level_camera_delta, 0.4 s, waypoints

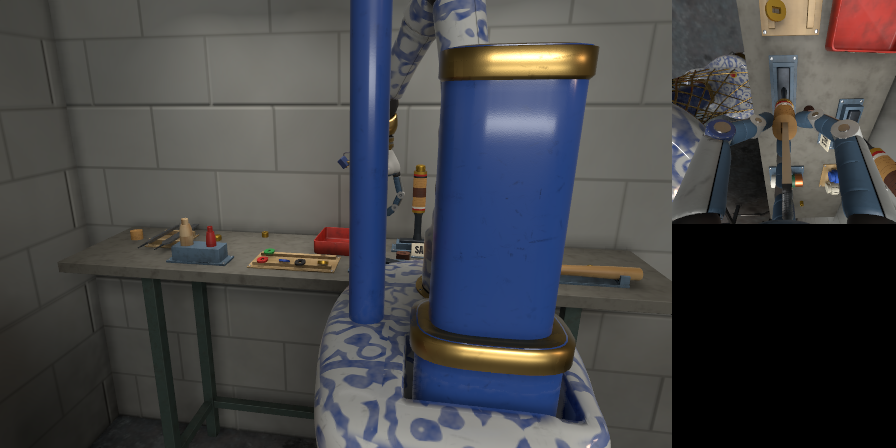R 105 271 1047, 0 100 2, 65 -2 76, 27, tips 0 -21 146, 20 11 146, -18 10 146. Base. Camera 431, 0 28 96, 100 1 0

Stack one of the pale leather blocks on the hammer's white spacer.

R500496500500500500506t500497500i503502500m497501500 B500500500
